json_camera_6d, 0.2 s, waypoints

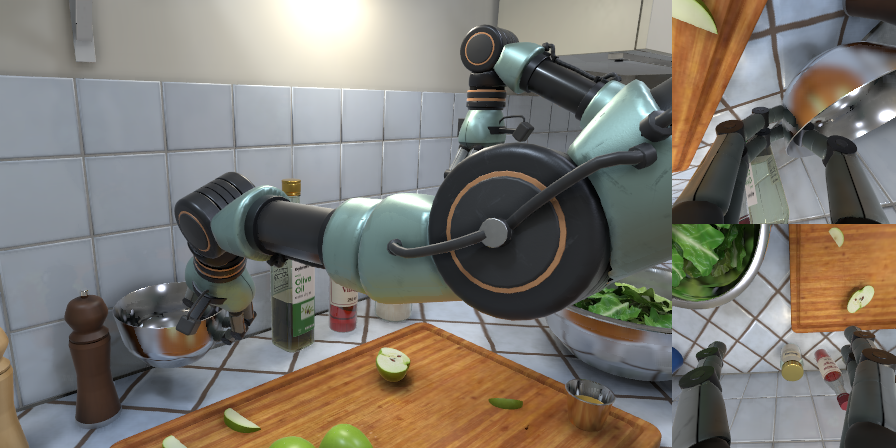R 234 -38 793, -1 97 24, -78 14 -61, 126, tips 0 -75 146, 12 74 147, -12 74 147. L -163 142 672, -19 65 74, -90 -41 13, 0, tips 0 7 144, 12 -6 146, -12 -4 145. Camera 410, 1 -97 -24
{"right": {"position": [0.234, -0.038, 0.793], "rotation": [0.630, 0.193, -0.753, -0.777, 0.144, -0.613], "gripper": 0.126, "thumb": [0.000, -0.075, 0.146], "index": [0.012, 0.074, 0.147], "middle": [-0.012, 0.074, 0.147]}, "left": {"position": [-0.163, 0.142, 0.672], "rotation": [-0.388, 0.642, -0.661, -0.902, -0.411, 0.130], "gripper": 0.000, "thumb": [0.000, 0.007, 0.144], "index": [0.012, -0.006, 0.146], "middle": [-0.012, -0.004, 0.145]}}

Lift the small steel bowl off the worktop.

{"right": {"position": [0.234, -0.039, 0.793], "rotation": [0.630, 0.192, -0.753, -0.777, 0.144, -0.613], "gripper": 0.126, "thumb": [0.000, -0.075, 0.146], "index": [0.012, 0.074, 0.147], "middle": [-0.012, 0.074, 0.147]}, "left": {"position": [-0.163, 0.140, 0.671], "rotation": [-0.390, 0.642, -0.660, -0.901, -0.415, 0.128], "gripper": 0.000, "thumb": [0.000, -0.021, 0.124], "index": [0.012, 0.019, 0.132], "middle": [-0.012, 0.017, 0.132]}}
